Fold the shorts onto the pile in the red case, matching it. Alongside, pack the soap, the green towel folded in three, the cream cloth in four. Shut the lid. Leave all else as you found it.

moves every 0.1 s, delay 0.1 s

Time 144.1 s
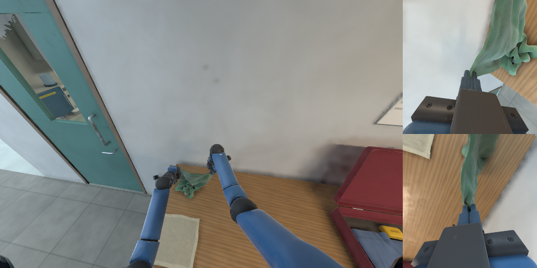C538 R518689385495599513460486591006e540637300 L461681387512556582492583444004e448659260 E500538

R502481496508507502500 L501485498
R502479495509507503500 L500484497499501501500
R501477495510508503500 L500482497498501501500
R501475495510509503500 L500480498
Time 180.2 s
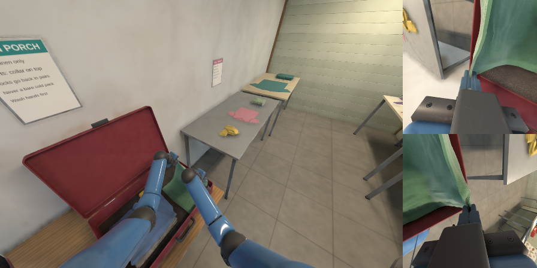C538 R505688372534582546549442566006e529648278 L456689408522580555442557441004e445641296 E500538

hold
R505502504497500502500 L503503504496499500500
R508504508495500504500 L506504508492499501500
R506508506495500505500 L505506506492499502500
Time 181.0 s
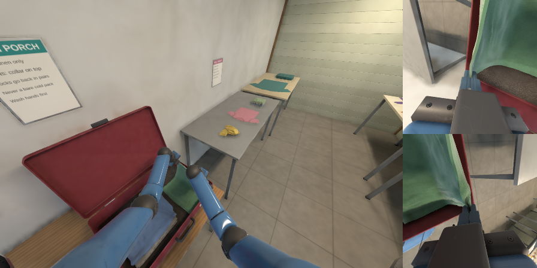C538 R506695373527589537553454571006e530647282 L456696410517588544442545432004e447633304 E500538

R495516493498500502500 L495516493497500502500
R494515492498500501500 L495514492498500501500
R493513491498500501500 L493514490498500501500
R491512488 L491513488
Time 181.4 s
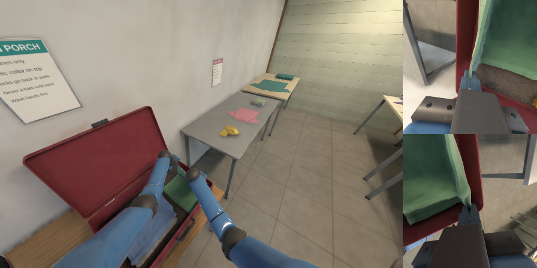C538 R504702369526590534554457573006e530648281 L454702406515590541441542431004e446634303 E500538

R490513486499500501500 L490513486499499501500
R489513485499500502500 L489512485499499501500
R489513484498500502500 L488512484498500502500
R489512484 L488512484
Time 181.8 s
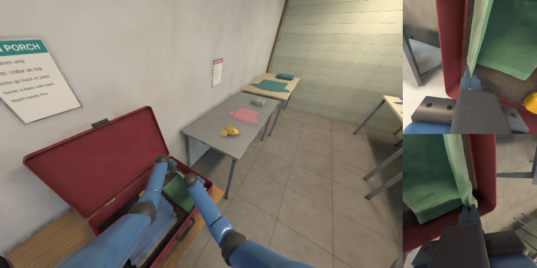C538 R499707363524591533555460573006e529649278 L449707400514591540441540430004e444640298 E500538

R489512485 L489512485499500501500
R489512486499500501500 L490513486
R490512487 L490513487
R490512487500500500500 L490512488
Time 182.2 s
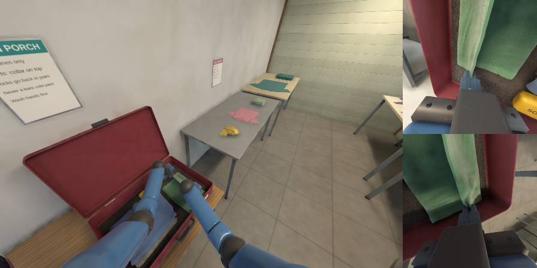C538 R494712357523592532555461574006e528650275 L445713394513591539441539430004e443644292 E500538

R491512487501500499500 L491512488500500500500
R492511488 L491511488501500499500
R491511489501500500500 L491511488501500499500
R491511489501500499500 L492510489
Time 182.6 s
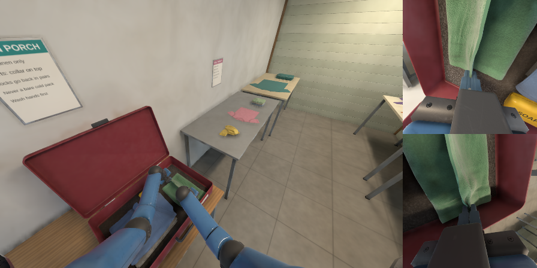C538 R490717352524591533555459573006e527651272 L440717388514590540441541430004e441647287 E500538

R492510489 L493510489501500500500
R493509490501500500500 L492509490501500499500
R493510490 L492510490501500499500
R493510490501500499500 L493509490
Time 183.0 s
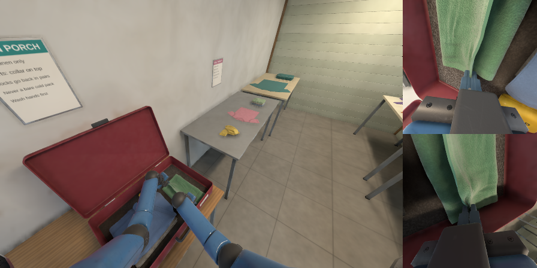C538 R487721347525590534554457572006e526651270 L437721384515589542441542431004e440650283 E500538

R493508491 L493509490
R496505494 L495505495
L499502498500500500500
hold
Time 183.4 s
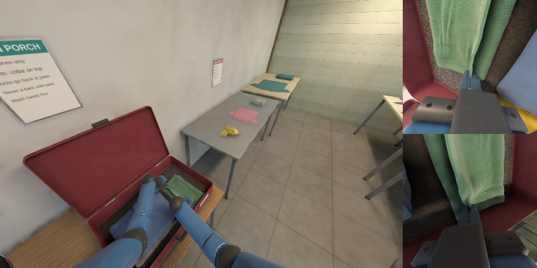C538 R485723345526590535554456572006e525651269 L435723381516589542442543431004e440651280 E500538

hold
L500501500
R499500499501500500500 L500501499501501499500
R498500498502500499500 L499501498503501498500
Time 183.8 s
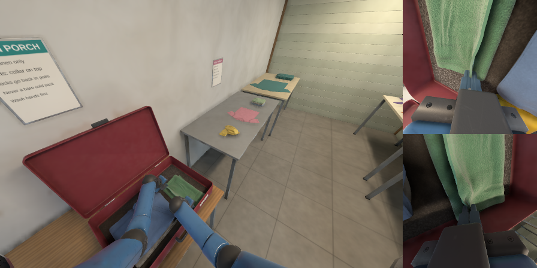C538 R485723344526590536554456572006e525651269 L435723381516589543441544432004e439651280 E500538

R498500498503500498510 L499500498504501498512
R498500498 L499499499503501498500
R499499499500500499520 L499499499502500498522
R499499499500500500500 L499499498502500498500
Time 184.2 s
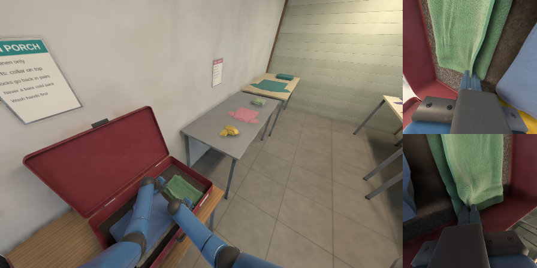C538 R484722344528588538553453571019e524651269 L435723381520586547442548434017e439652278 E500538

R498499498500500500508 L499499497501500499512
R498498495 L497498496
R496497494 L496497495
R494497493 L495497493
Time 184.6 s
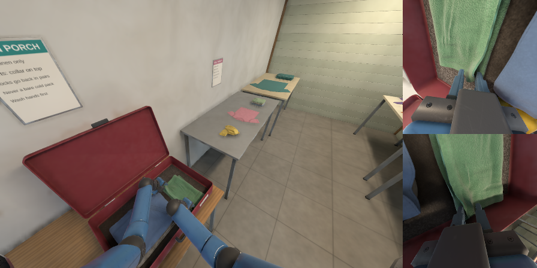C538 R483721342528588538553453571027e524652267 L434722379520586547443550435029e439653275 E500538

R493496492 L494497491
R493495490 L493496490
R493493490500500500503 L492492490
R493489490 L492489489
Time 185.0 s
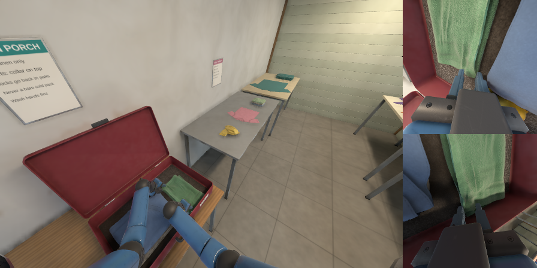C538 R480719338528588538553453571027e524652265 L431719375520586547443550435029e439655271 E500538

R492483490500500500508 L492483490500500500508
R492477489 L493477490
R494471491498500502508 L493471491500501500516
R495465492493500505500 L494465492
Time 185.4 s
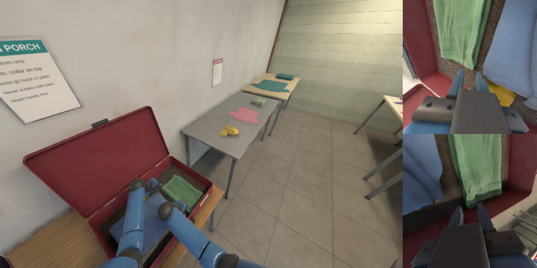C538 R477708334527589537553454571043e524653263 L428709371520586547442550435044e439657266 E500538

R495461493492500506508 L495461493500500500508
R495459494 L496459495
R496462495499500500508 L496462495500500500508
R497467496 L496467496
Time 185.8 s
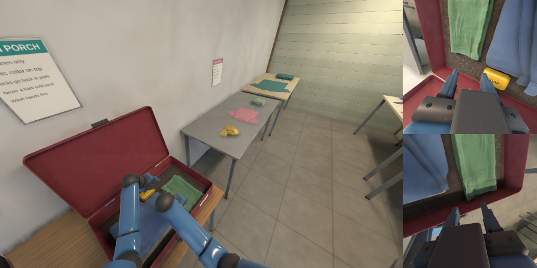C538 R475691331522593531555462575059e523652264 L425691368520586548442550435060e438657265 E500538

R498477497 L497477497
R499489499 L499490499
R500498500
hold
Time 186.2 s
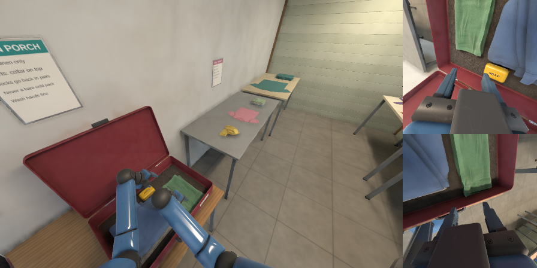C538 R474684330522593530555462574059e522651265 L425685367520586548442550435060e438657266 E500538

hold
hold
R508502500500505502500 L501501496499495499500
R518502501500510504500 L503501492497491497500
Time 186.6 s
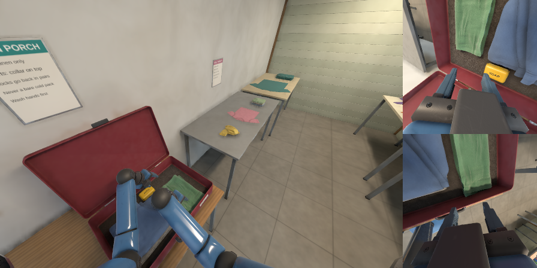C538 R476685330522593530558463573059e523652265 L425685366519586548445550433060e438657265 E500538

R522502502501512505500 L504502490497489497500
R522503502501512505500 L503502490497488498500
R523503502501512505500 L503502489497488497500
R523502501501513504500 L503501489497489497500
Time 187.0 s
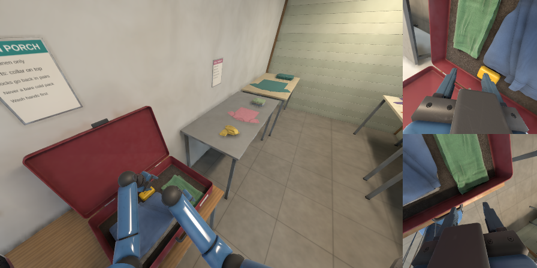C538 R485685331520594527572467561059e529654263 L426686362515587547460549422060e440658261 E500538

R523502502501513504500 L503503489496488497500
R524503502501513505497 L503503489496487497497
R524503502501514505497 L504502488497487497500
R525503502501514505500 L504502488497487497500
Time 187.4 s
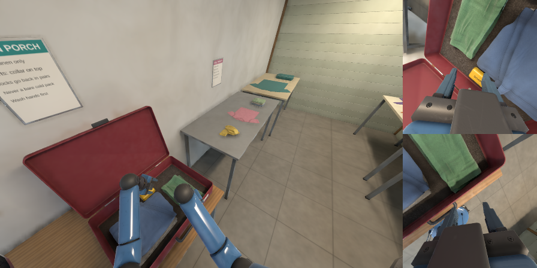C538 R496686332518595524586472544056e535657261 L428686357510589545478546414059e442659257 E500538

R526502502501514505500 L504502488496487496500
R527503502501515506500 L503503487496486496500
R527503503501515506500 L503503487496486496500
R527503502501515505500 L504502487496486496500
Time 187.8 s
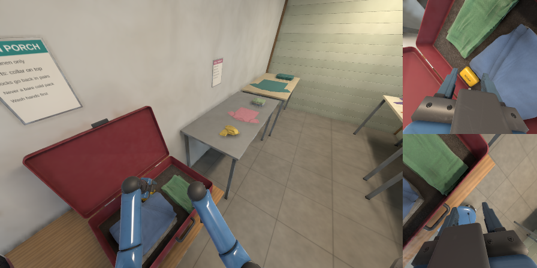C538 R507687333515596522595480523056e541658259 L429687352507591541499542409057e443660254 E500538

R528503502501515505500 L505502486496486497500
R528503503501515506500 L504502486496485497500
R528503503501516506500 L504502487496485496500
R527503503501516505497 L504503486496486496497
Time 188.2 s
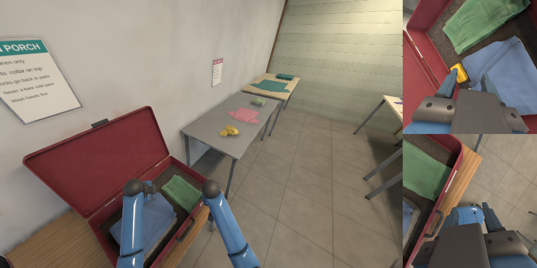C538 R520688335511597520599489500056e546659256 L431688346503593537522536409057e444661250 E500538

R526502503501515505500 L504503487496486496497
R526502502501514505500 L504502487496486496500
R526503502501514505500 L504503487496486497500
R526503503501514505500 L504503487496487497500
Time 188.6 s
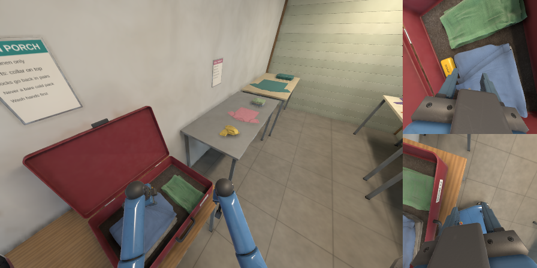C538 R531689336507598519597497477053e550660254 L433689340501595532543529414054e445661247 E500538

R525502503501514505500 L504502488496488497500
R524502502501514505500 L504502489496487497500
R523503502501513505500 L504502488496488497500
R522503502501512504500 L504502488497488497500
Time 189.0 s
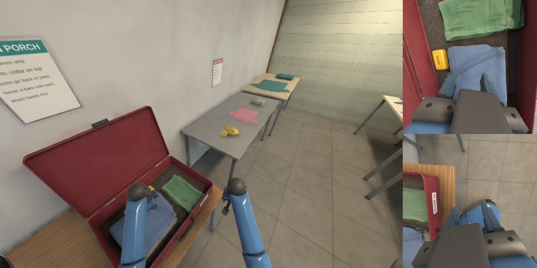C538 R542690337503598519590505458053e552660252 L435689335500596527560522423054e446661245 E500538

R522502503501512504500 L504502489497488497500
R521502503501512504500 L504502490497489497500
R521502502501512504500 L503502490497489497500
R519502502501511504500 L503502490497490497500
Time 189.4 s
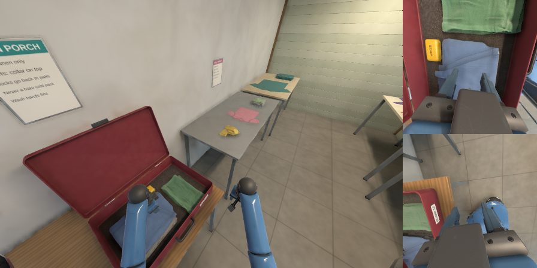C538 R551690339500598520581511442053e554661252 L437690330500597522573515434054e446661243 E500538

R512501501501507502500 L502502494498494498500
R504501500
R500501500500500500500
R499501500
hold
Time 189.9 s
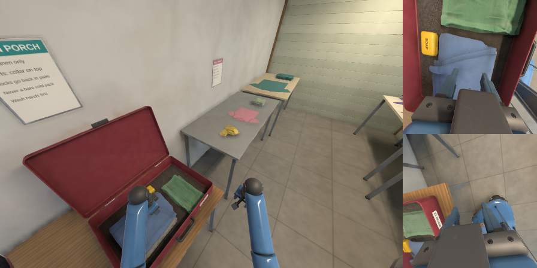C538 R554690339500598521577514437053e555661252 L437690328500598521577513438054e446661242 E500538

B499502506
B496505515
B492508527
B488511537
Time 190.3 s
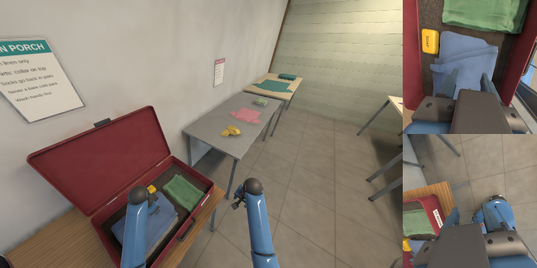C538 R554691339499598520577514437053e553661251 L437690328500598520577513438054e444661240 E500538

B485515547
B482518555
B480519563
B478520569
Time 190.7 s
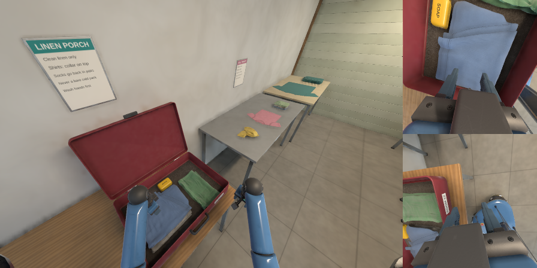C538 R554691339500598520577513437053e553661252 L437690328500598521577513438054e445661239 E500538

L500500499 B477522573
B476523576
B475523578
B475523578
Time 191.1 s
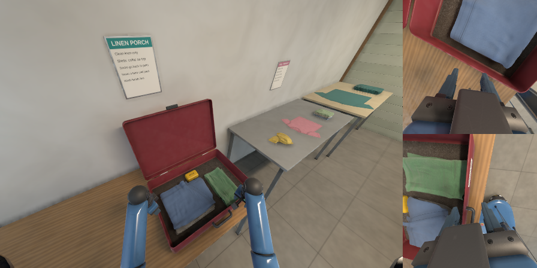C538 R554691339500598520577513437053e552661252 L437690328500598521577513438054e444661239 E500538

B476523576
B477521572
B479520567
B481518561
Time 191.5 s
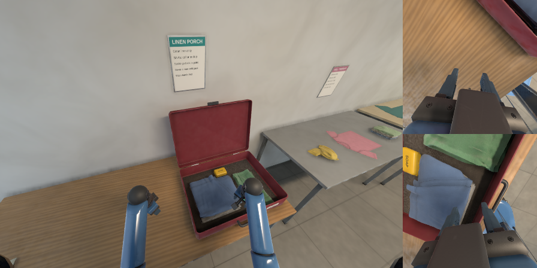C538 R555690339500598520577513437053e553661252 L437690328501598521577513438054e445661240 E500538

B484516553
B486513544
B490511535
B493508525
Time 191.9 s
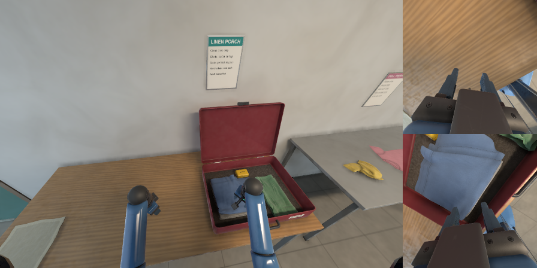C538 R555690339500598521577513437053e554661252 L437690329501598521577513438054e446661241 E500538

B496504514
hold
hold
hold
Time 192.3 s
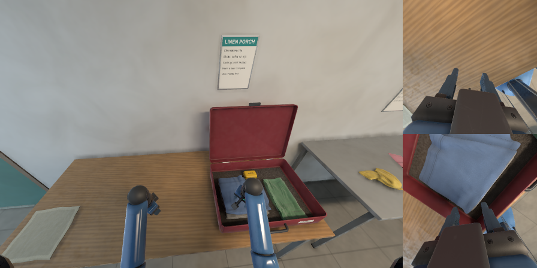C538 R554690339500598521577513437053e555661252 L437690329501598521577513438054e447661242 E500538

hold
hold
hold
hold
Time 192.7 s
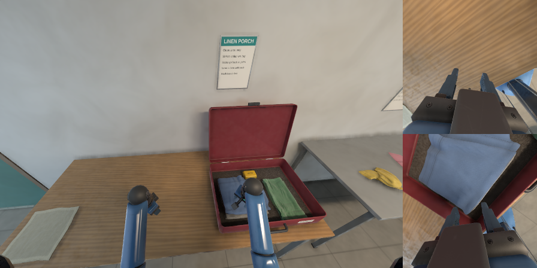C538 R554691339500598521577513437053e555661252 L437690328500598521577513438054e446661242 E500538

hold
hold
B501501501
B503506506
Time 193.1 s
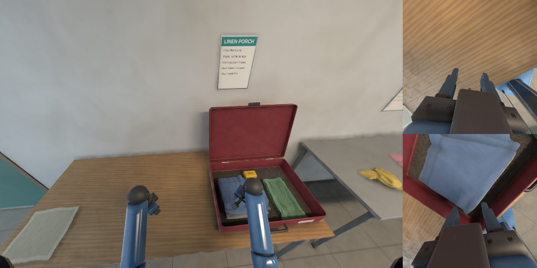C538 R554691339500598521577513437053e554661252 L437690328500598521577513438054e446661242 E500538

B505514513
B508522520
B512529526
B515535533
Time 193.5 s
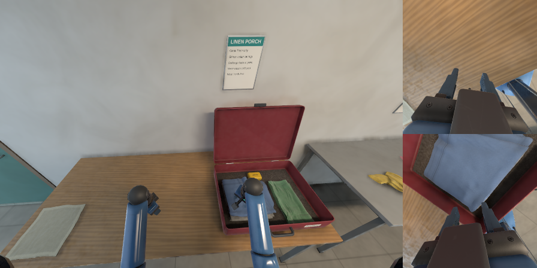C538 R554691339499598521577514437053e551661254 L436690329500598521577513438054e443661243 E500538

B517542539
B518547544
B519552548
B521556552
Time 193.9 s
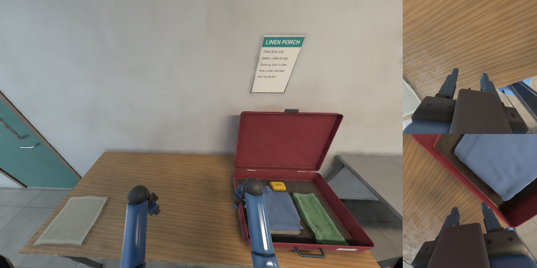C538 R554691339499598520577514437053e550661253 L437690328500598521577513438054e442661242 E500538

B522561556
B523563558
B524565560
B524566561
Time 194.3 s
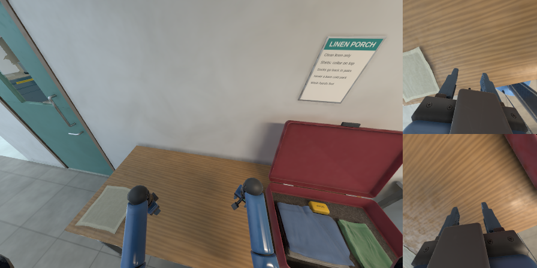C538 R554691339500598520577513437053e550661254 L437690328500598521577513438054e442661242 E500538

B524566561
B523564560
B523563558
B522561556
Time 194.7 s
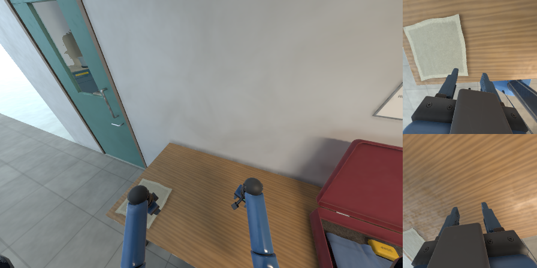C538 R554691339500598520577513437053e551660254 L437690328500598520577513438054e443661242 E500538

B521557553
B520552549
B519547544
B516541539
